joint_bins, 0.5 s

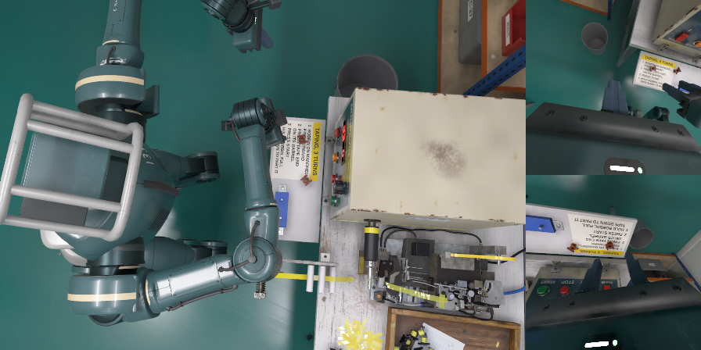R joints 101 -10 -93 86 -98 83 -98, 404 165 876, 32 9 -94, -27 96 0, 42. L joints 95 89 -67 129 92 -89 36, 381 353 969, 45 -4 -89, -7 -100 0, 0. Torso joints 257. Base. Camera 360 -138 2012, 0 16 -99, 100 -3 0

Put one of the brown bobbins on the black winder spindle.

128 128 128 128 128 128 128 98 128 128 128 128 128 128 128 1 128 167 124 123
